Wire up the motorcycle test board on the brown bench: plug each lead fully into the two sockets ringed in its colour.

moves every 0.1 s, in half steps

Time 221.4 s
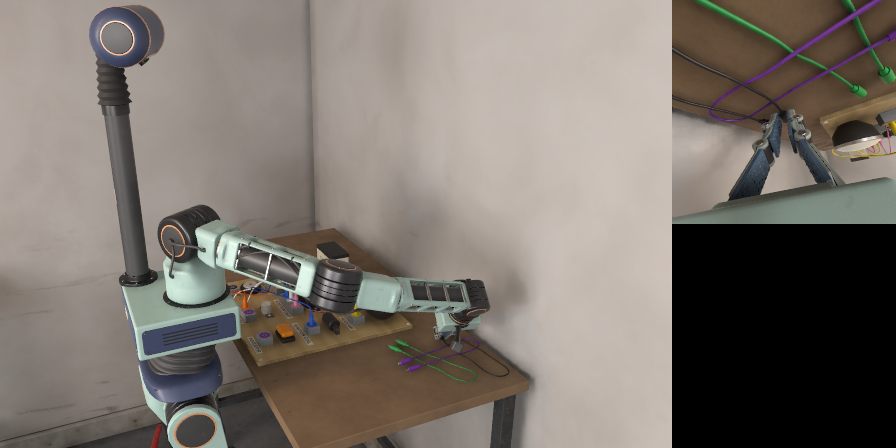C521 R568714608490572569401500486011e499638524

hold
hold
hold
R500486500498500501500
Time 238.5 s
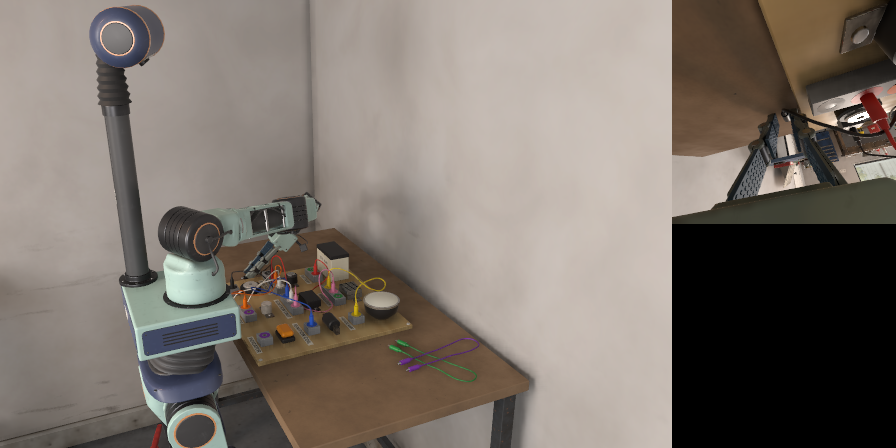C521 R428714708434572477533500406016e467642640

R500502500500500500479
hold
hold
hold
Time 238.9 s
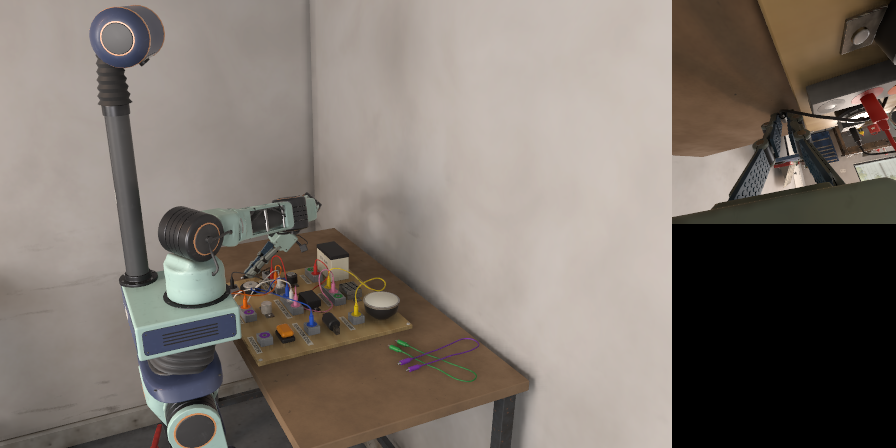C521 R428714708434572477533500406011e467642640

hold
hold
R500488500
R500472500500500496500
R500446500505500485500
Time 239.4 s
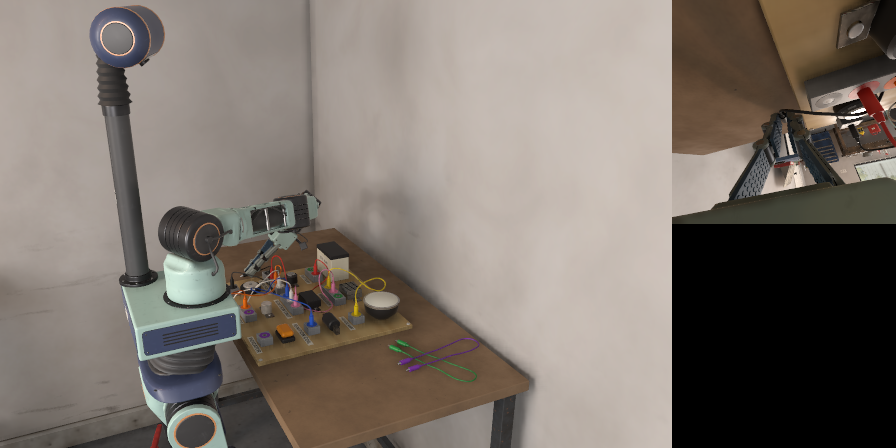C521 R428712708435573477533500406010e469639639

R499424498508498477500
R502412495513498472500
R506412493513498467500
R511416489512498465500
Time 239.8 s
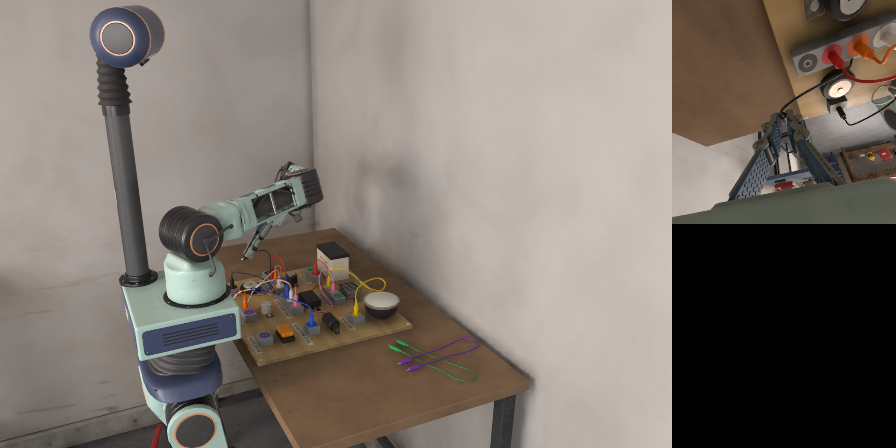C521 R429694708453587483534500406010e477619634

R513428489512498465500
R513446489512498465500
R513462489512498465500
R515480488513496467500
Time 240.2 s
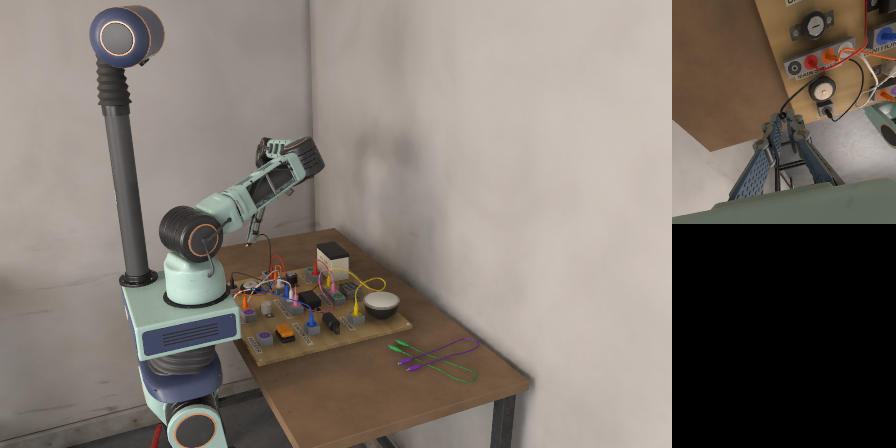C521 R432681705478597492536500407010e477599629

R515494488513496467500
R515500488512498465500
R513502489514498464500
R513502489514498464500
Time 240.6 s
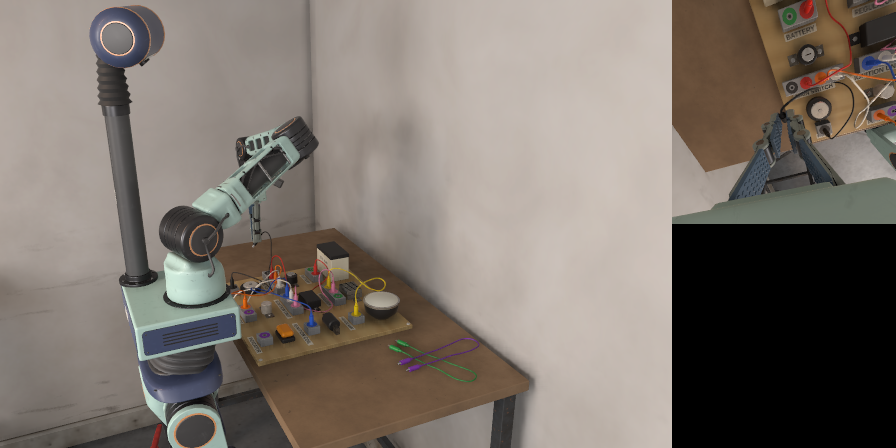C521 R435681702504600502538500407010e473587627

R515502488514498464500
R515502490515498466500
R515504490515498466500
R513514489514498464500
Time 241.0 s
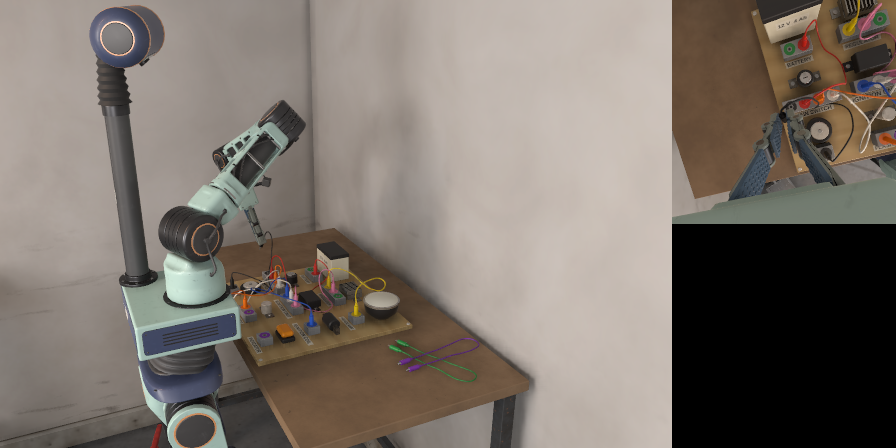C521 R438681700530594513539500408010e465578627

R509526490514498464500
R508544493514498464500
R506556493515498466500
R500558496516498468500
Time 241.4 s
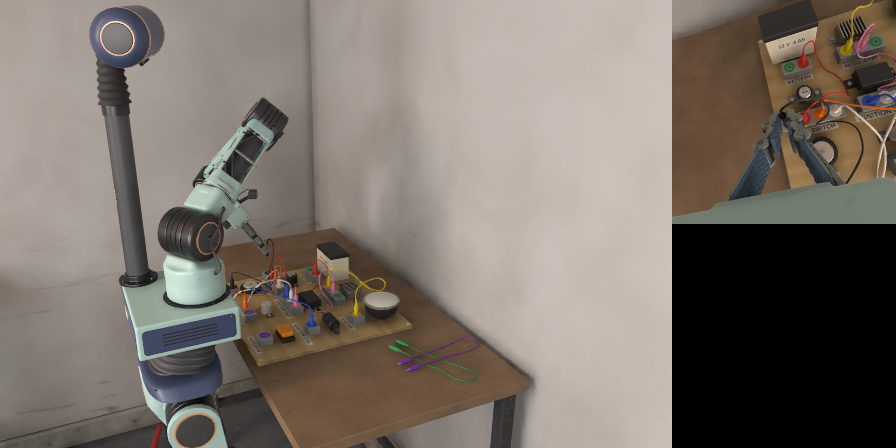C521 R440690698554581523540500408010e453579634

R499548498513498473500
R497532499508498482500
R499518498505500492500
R500508500501500497500
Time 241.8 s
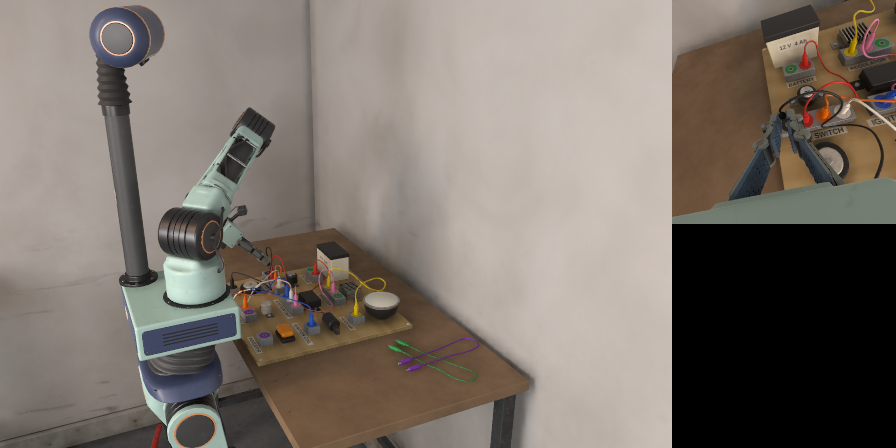C521 R440698698565570529541500409010e445586642

R500504500
hold
hold
R502504499497500508500
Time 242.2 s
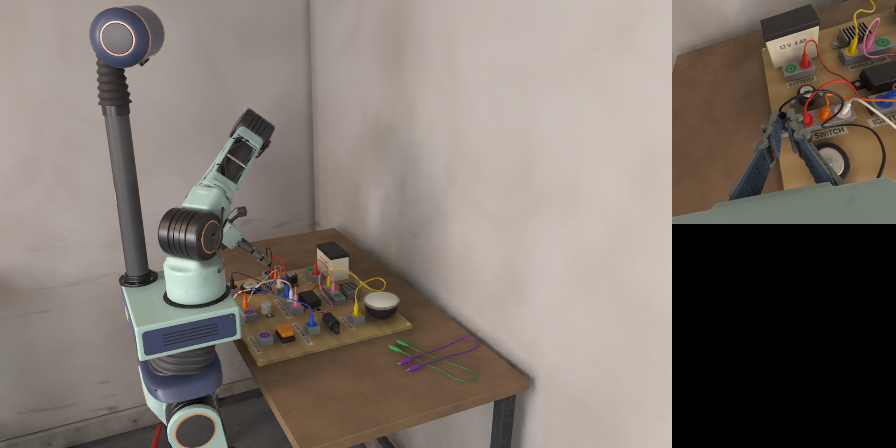C521 R440698698565570529541500409010e445586642

R502508499493500516500e534498487
R502510499494500513500
R502512499
R497512499
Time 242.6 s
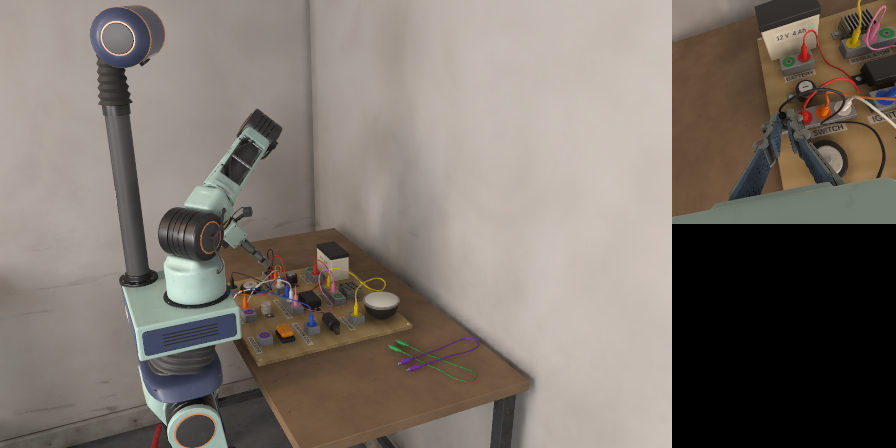C521 R440700698559576527541500409010e450587640

R499512498
R500516500
R500520500
R500520500
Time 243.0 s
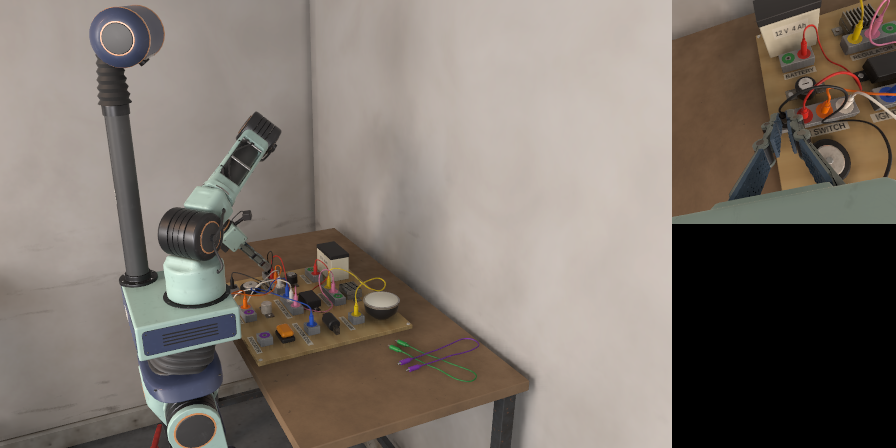C521 R440703698560576527541500409010e449589642

R500522500
hold
hold
R499506498
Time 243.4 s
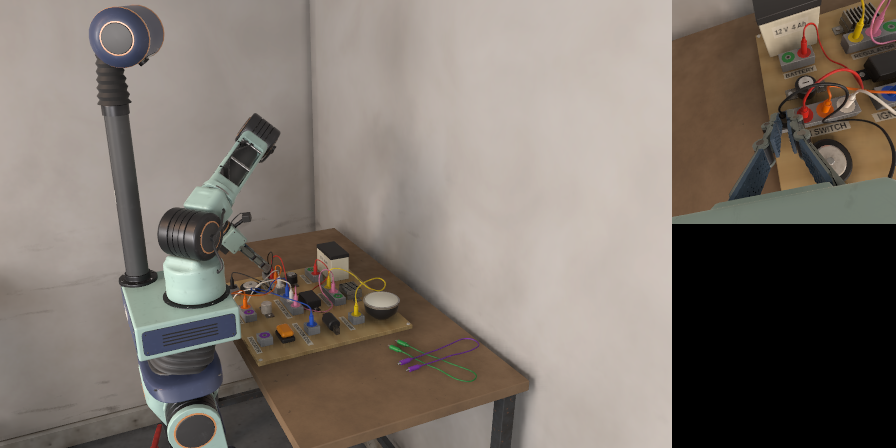C521 R440704698560575527541500409010e448590642

R499498498
hold
R499496498
hold
hold
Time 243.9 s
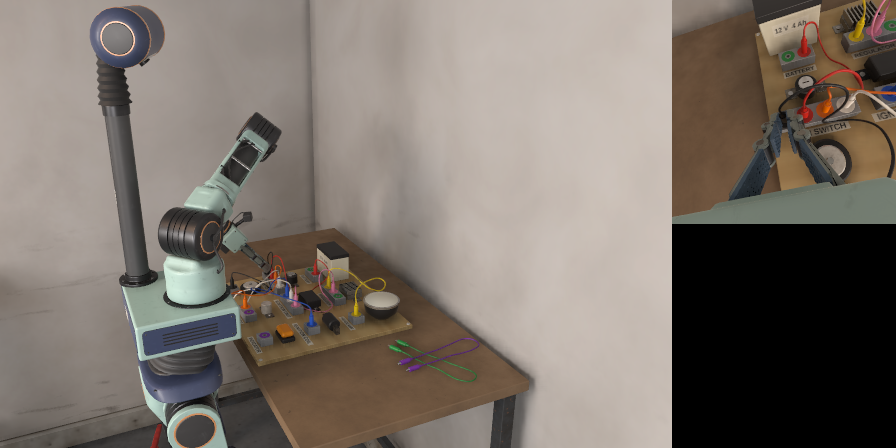C521 R440704698559576527541500409010e449589642

R499498498500500500511
hold
hold
hold
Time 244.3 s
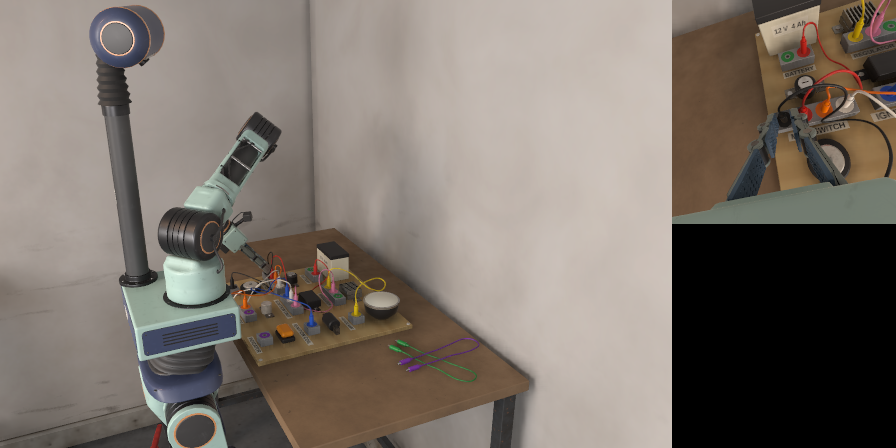C521 R440704697559576527541500409022e449589642

R498496501
R497492497499498498500
R492474495502492495500
R486450492505488492500
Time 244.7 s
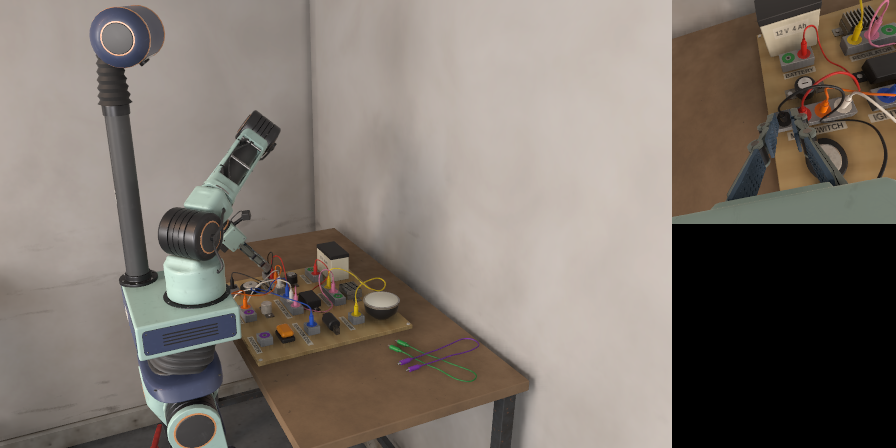C521 R439701697560575529544500410022e448587641

R487430490507482491500e495448472
R491424488508476493500
R505434485507474495506
R517456476504476499500
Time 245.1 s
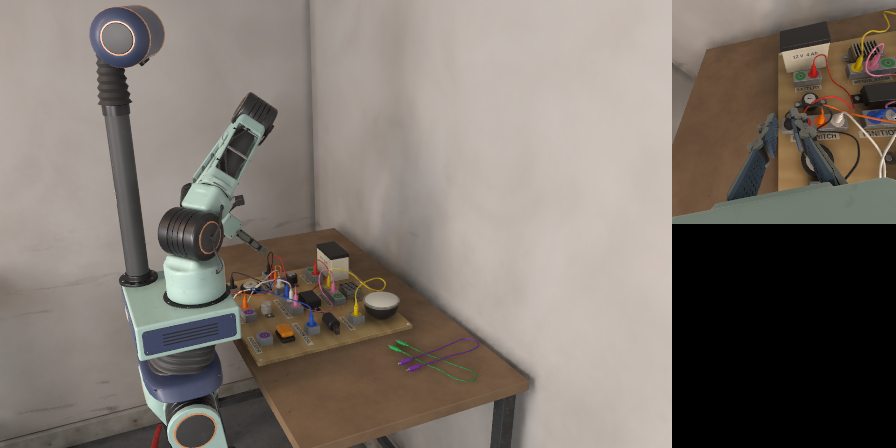C521 R438686694558570543558502419025e449573632

R527476466501480502500
R541490456498484505500
R549498449495488508500
R551500444495492508500e539464434
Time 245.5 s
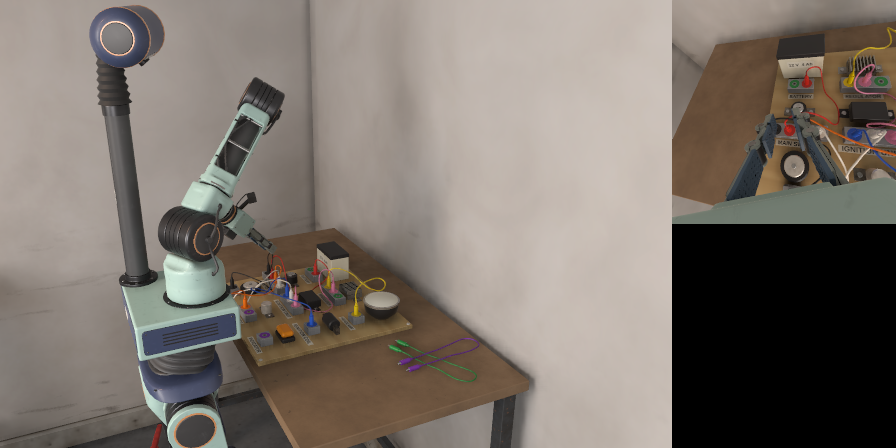C521 R446683685549572549568503427028e455563619

R551498444495494508500e534468433
R550498446493496509500e524468430
R551500448493500509500
R552500446494502511500
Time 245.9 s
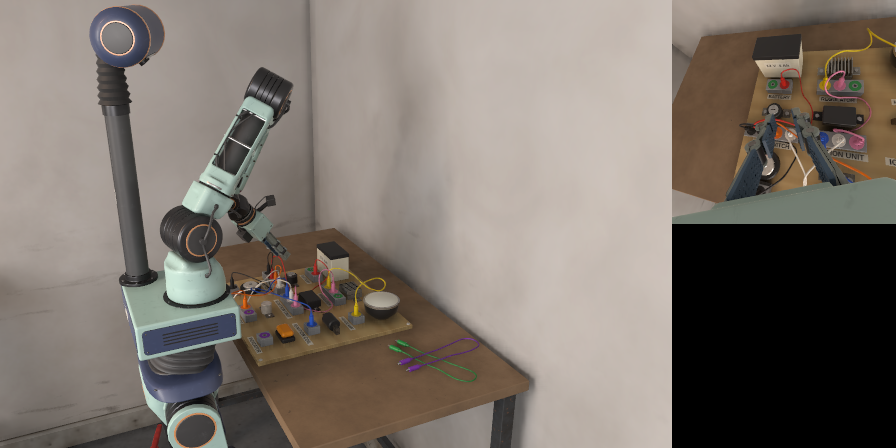C521 R457682673542577547570505429028e461556604

R552498446494504513500
R551498444494506513500
R552498446496506512500
R552498446497508514500e493478438
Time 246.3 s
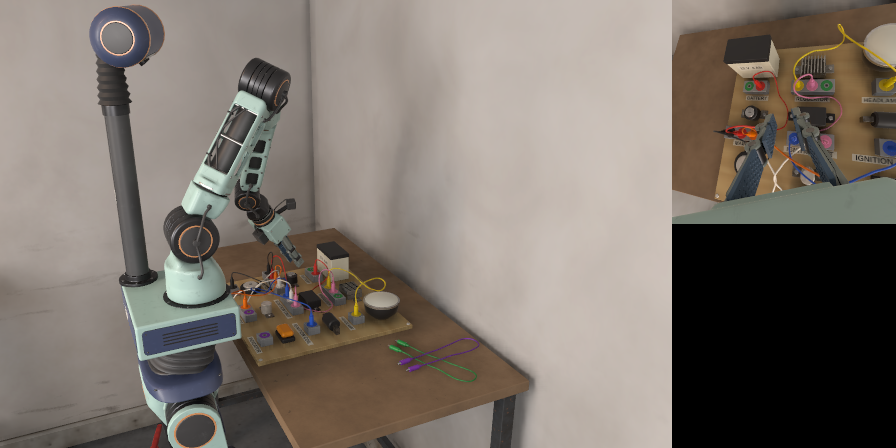C521 R468682661536583543567509427028e461549588

R552498446495510515500e488480442
R552498446495510515500
R551500448495510515500
R550500446495512515500
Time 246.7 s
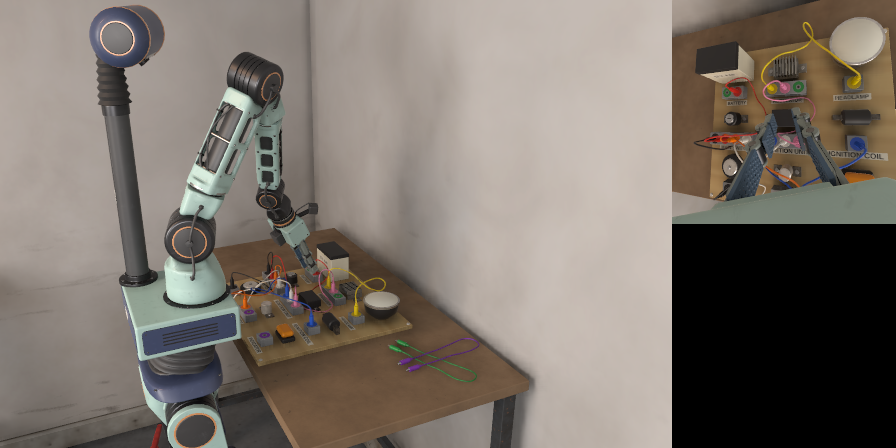C521 R479682648529588538560514422028e457545577

R545500455497510514500
R529500469499508509500
R519500478498506505500
R516500481498504505500
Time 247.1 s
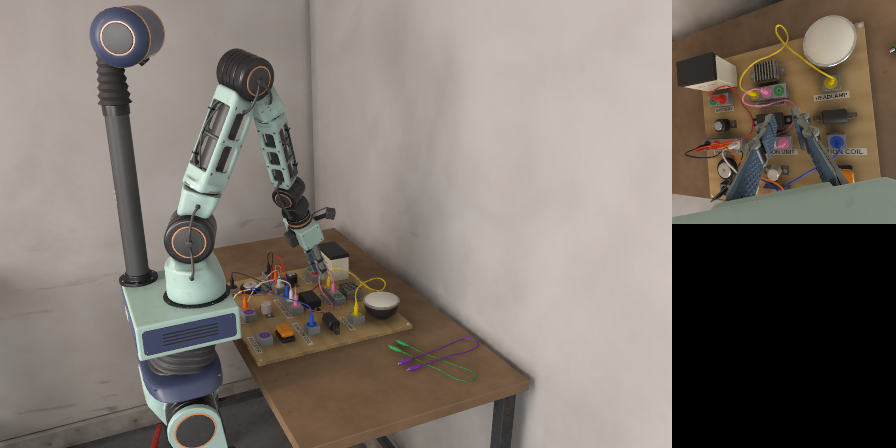C521 R487682640524591535554518418028e452542576

R518500485500504504500e478494519
R519502482500504504500e470494533
R526500473498506507500e467496536
R540498461496508512500e482500526
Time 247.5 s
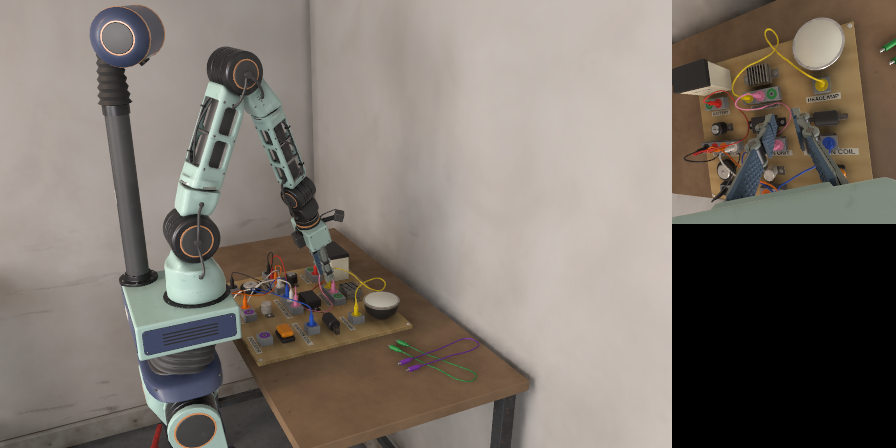C521 R491681637521591535551521416028e446541581

R551500444496510517500e506504515
R554502440496510517500e520508507
R553500443496508517500
R551500444496506517500
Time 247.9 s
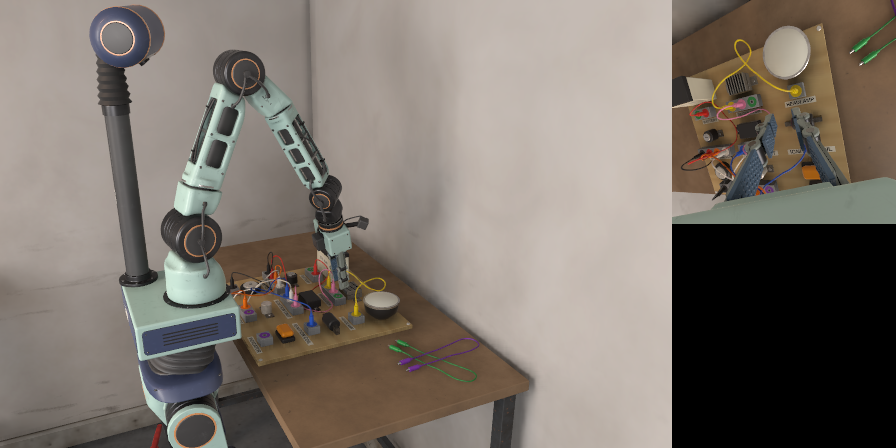C521 R502681624510594532543524413028e449543583

R551500444495504515500
R554500445493504516500
R552500446493502516500
R552500446492500514500
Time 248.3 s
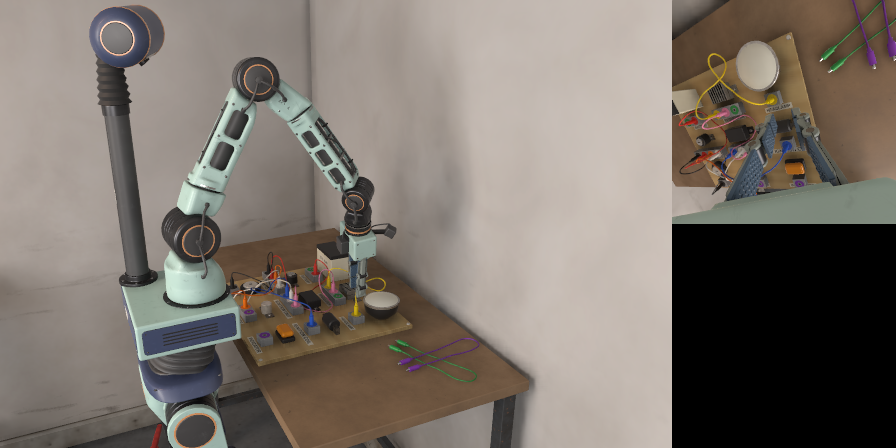C521 R513681612499596527537526411028e458547584

R554500445490498513500
R552500447490496513500
R552502447488494513500
R552502446485494512500
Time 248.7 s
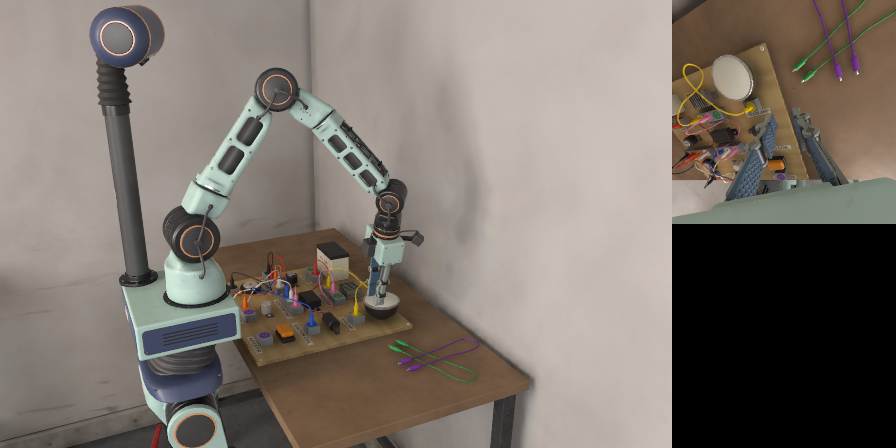C521 R525681600488597520537523410028e469553586

R552512447484494513500
R552526447482494515500e564562522
R548544453481492518500e572578526
R543560462479490519500e575592527
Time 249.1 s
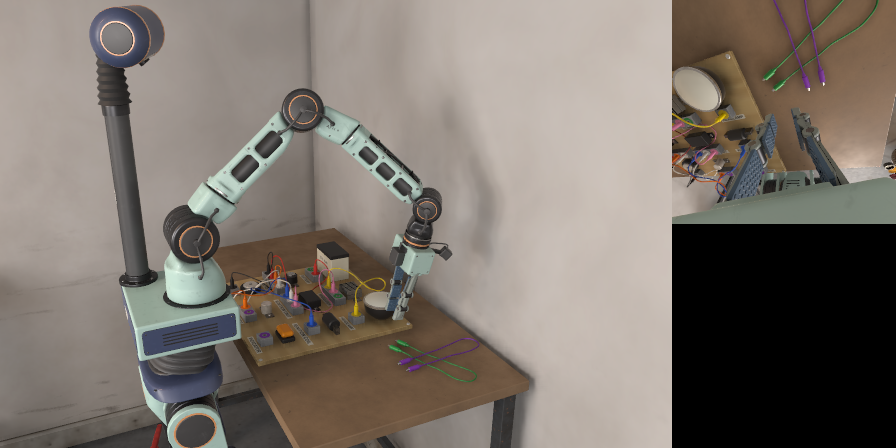C521 R536686588475597506540516410028e483567590

R536570471476488520500
R528574478474486521500
R517566489475484518500
R509554496475482514500
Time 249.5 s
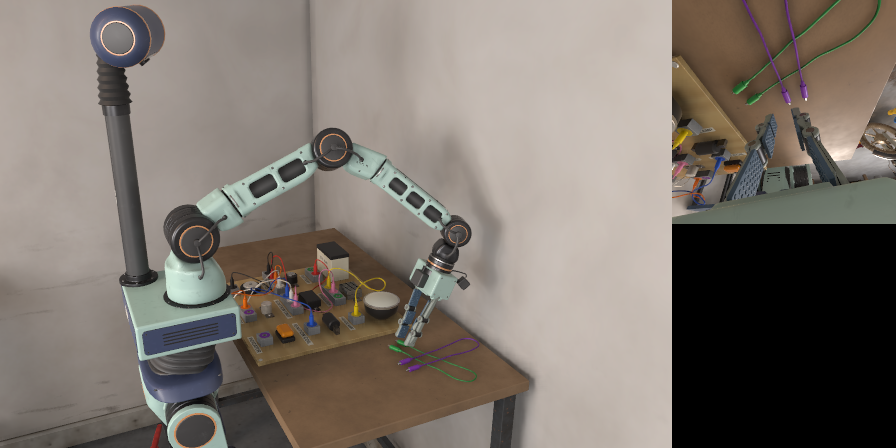C521 R542701583460591485547507412028e496590596

R505538502480486510500
R501524504487492505500
R500512500
hold
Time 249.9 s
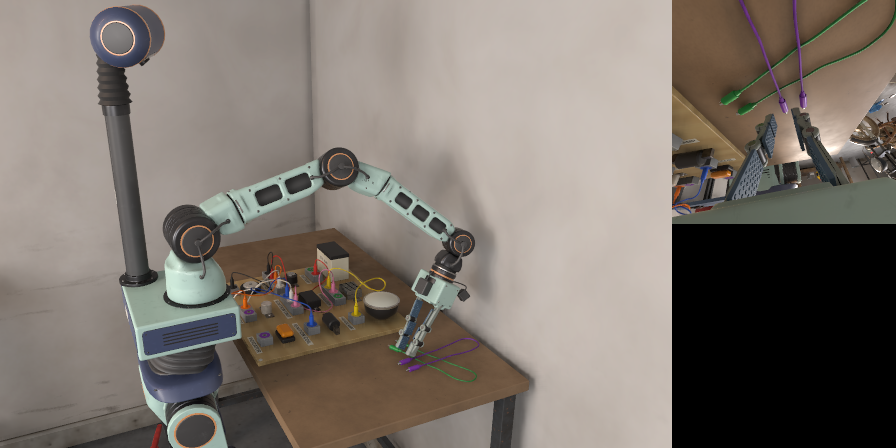C521 R543707584457586473553500415028e498600600

R500500500500500500500
hold
R500500500500500500494
R502504499
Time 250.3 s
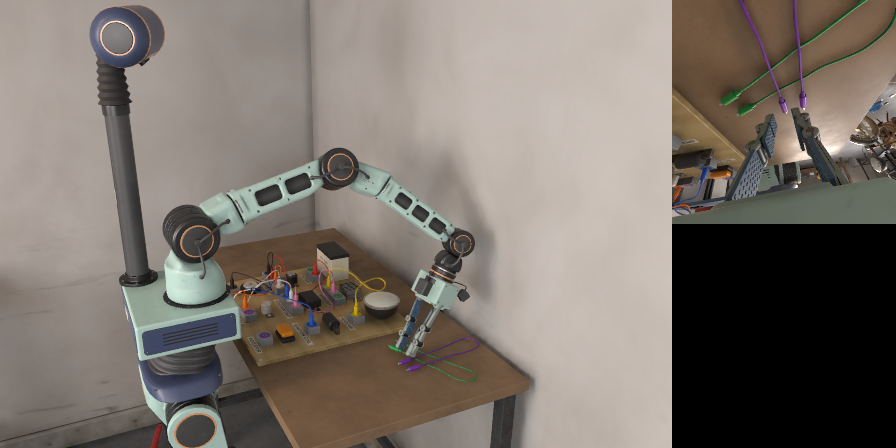C521 R543707584457586473553500415028e499601600

R502510499
R504516500
R504522500500498500500
R502522499
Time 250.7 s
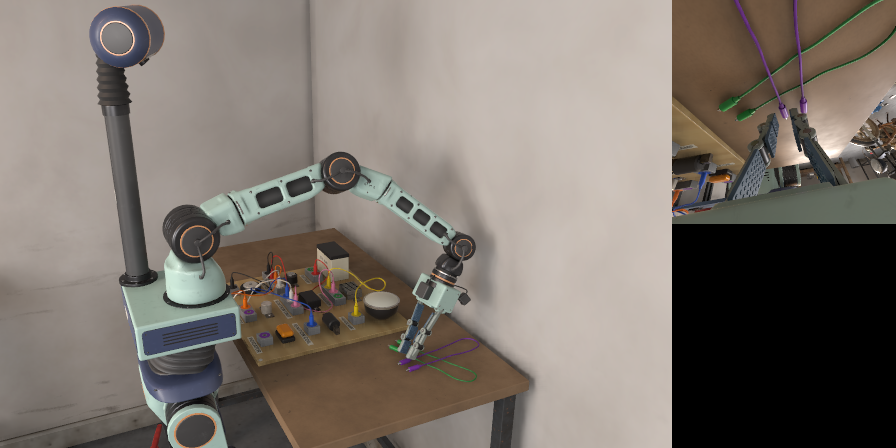C521 R544710584457586472554500416022e500603600

R500518500
R500514500
R500510500
hold
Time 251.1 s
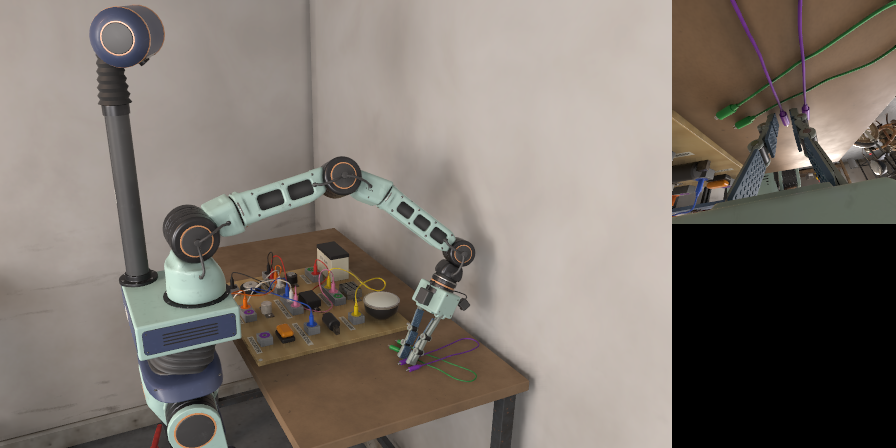C521 R544713584457586472554500416022e500606600

R500502500502500499478
hold
hold
hold
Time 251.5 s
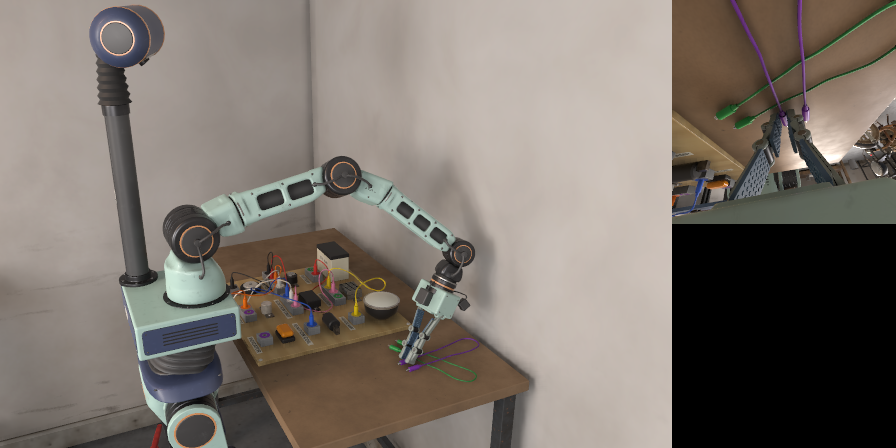C521 R544714583457586473554500416011e500605600

hold
hold
hold
hold
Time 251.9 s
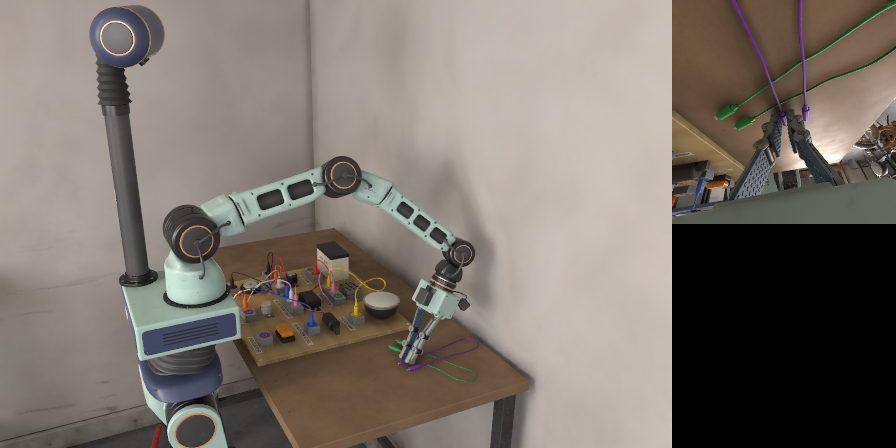C521 R544714584457586473554500416010e500605600

R500488500
R500472500501498497500
R497446499503488492500
R489426500506478489500
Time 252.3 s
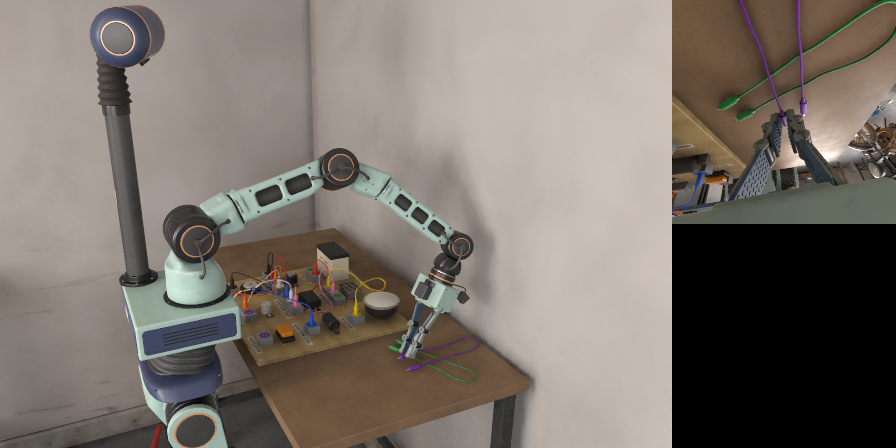C521 R543708583461588473557500418010e498598601

R479414502510472487500
R469412503512468487500e429382504
R459416505514468486500e419384495
R452426508515468488500
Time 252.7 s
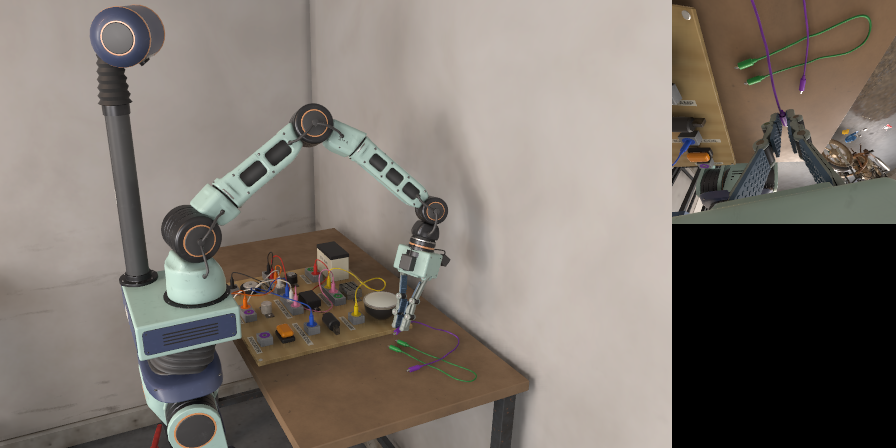C521 R537689584478594474574499433010e482572601

R449446507515468490500
R449462507516466492500
R447480508518466491500
R450494509519468493500
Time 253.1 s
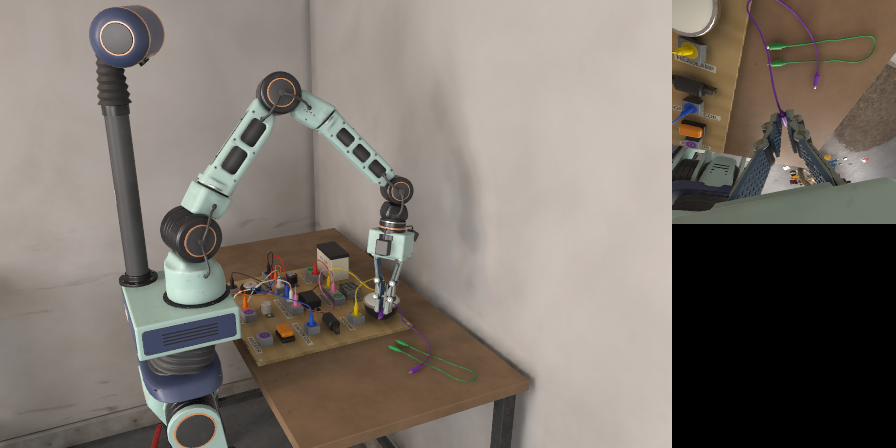C521 R526680586492598482589499454010e466554593

R451500506519468493500
R451500506519468495500
R451500506520468496500
R451500506520468496500
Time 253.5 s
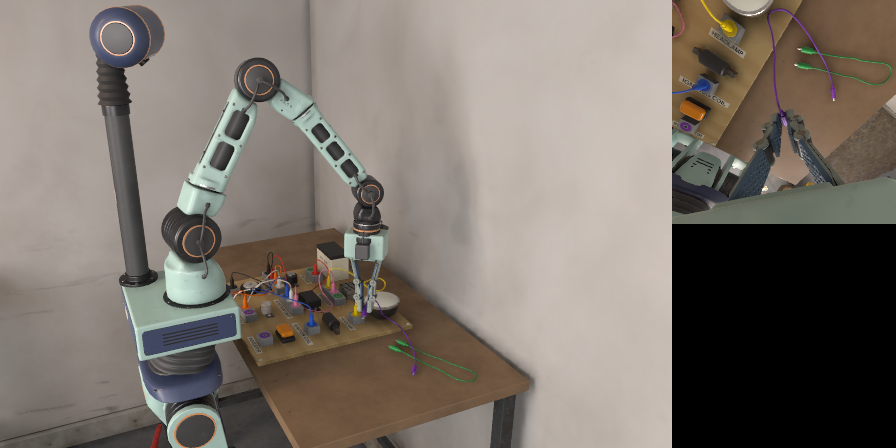C521 R515680587500600495597499477010e457546583

R454500507521468498500
R452500508521468498500
R454502507522466500500
R454502507522466502500
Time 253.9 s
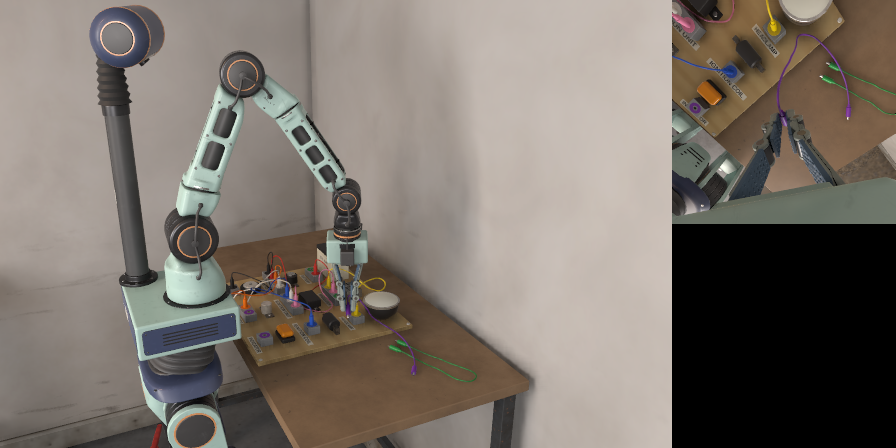C521 R504681589501599511600499502010e451542574

R454500507522468502500
R452502508521466505500
R454502509519466505500
R456502509520466507500
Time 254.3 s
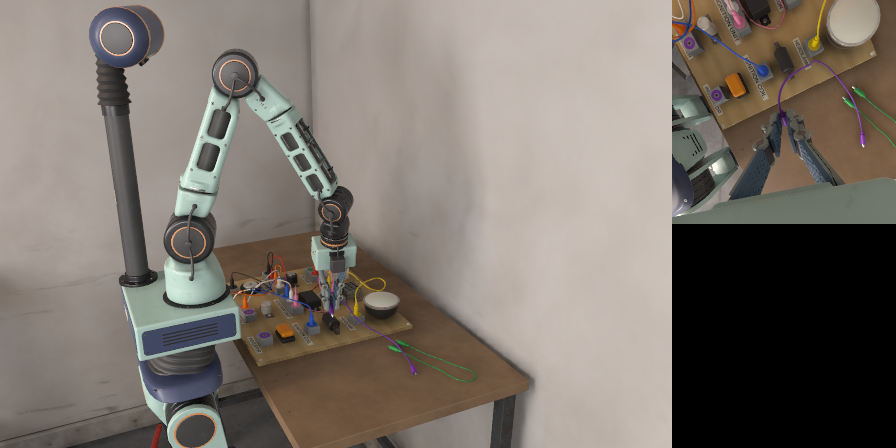C521 R494681591494597525596499526010e450541568

R454502509521466509500
R454502509521468509500
R454502509519468510500
R454502509519466510500
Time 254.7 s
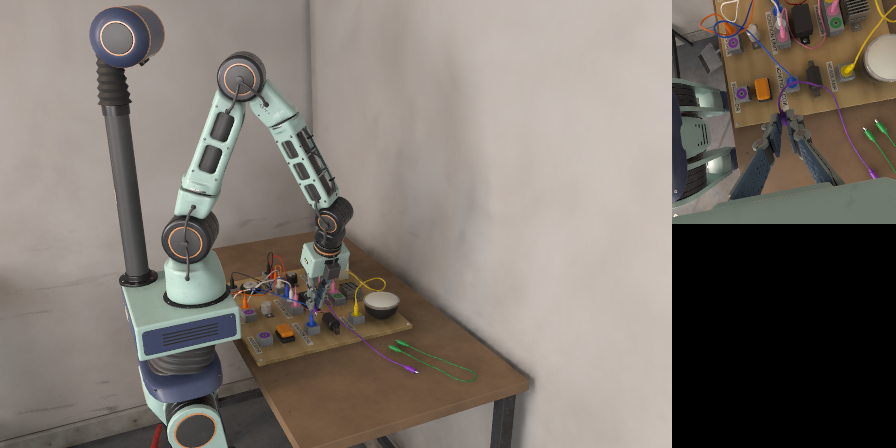C521 R484682593480591536587499549010e453542565

R457502510518466512500
R455502511516466513500
R455504511514466514500e538518504
R455504511515468516500e542520507
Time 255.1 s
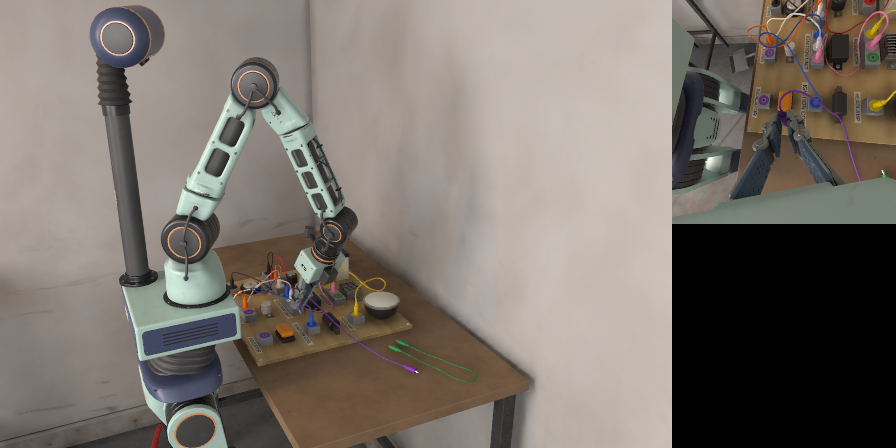C521 R475682595462584539571499570010e461546564

R456502513514468518500
R456502513513468516500
R456504513513468516500
R456504513511468517500
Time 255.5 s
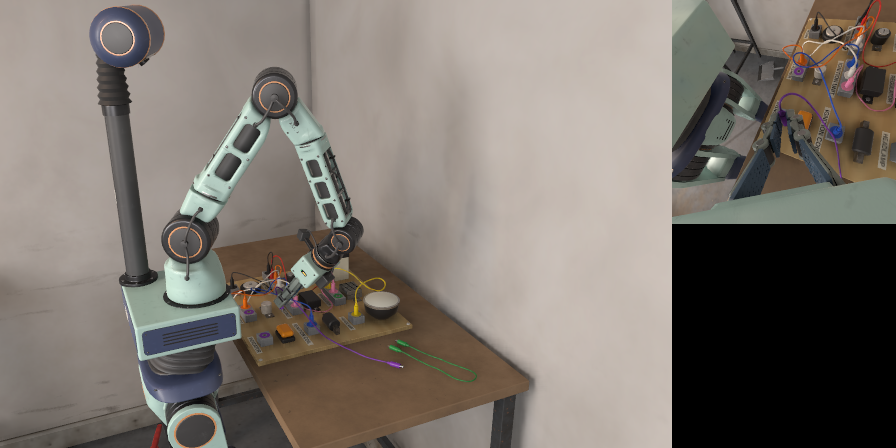C521 R465683598443574536552499585010e470551565

R462512513509466518500e553540503
R464524512508466521500e568554493
R474540510508468521500e581574488
R482552509507468519500e584590491
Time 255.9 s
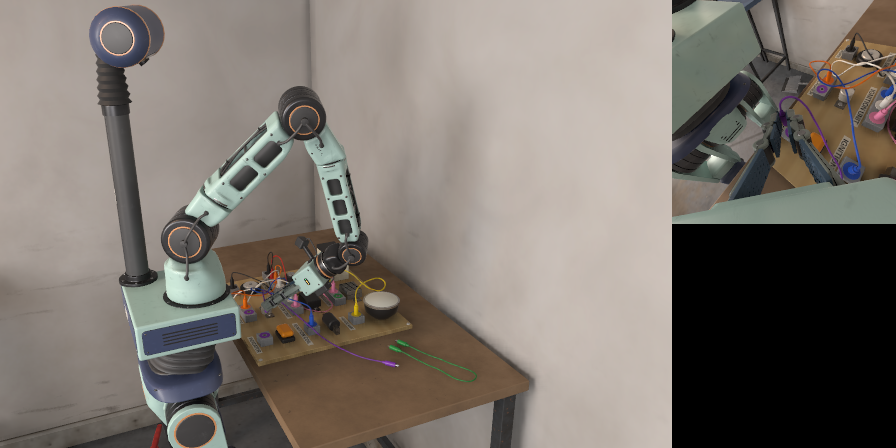C521 R457688601425562523529500596010e485563565

R492552507504472516500e574590497
R498546505501476514500e559584503
R501532502501484508500e537558501
R500520500501492504500e520534496
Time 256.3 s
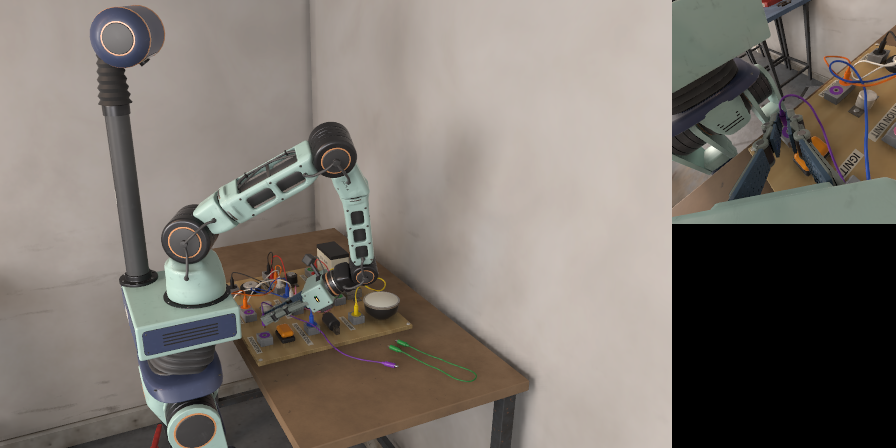C521 R456698602415552509511500599010e498581565

R500508500e507514497
R498502501500500500500e502504499
hold
R500500500
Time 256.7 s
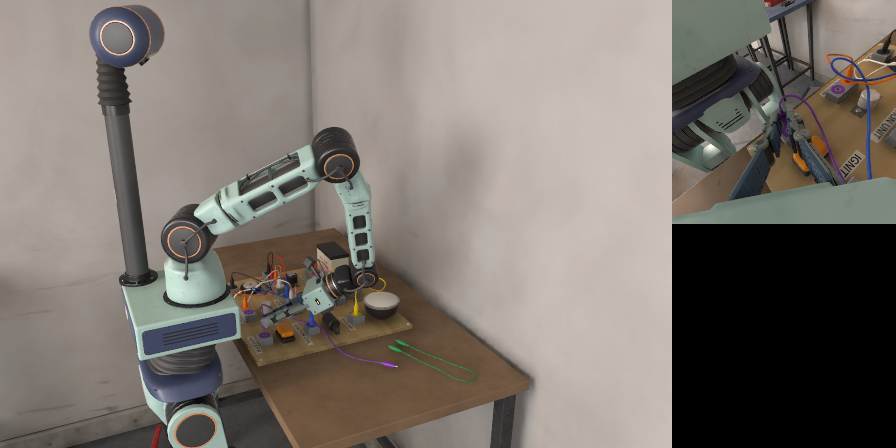C521 R456699602415552508510500600010e499583564

hold
hold
hold
R500506500498500501500
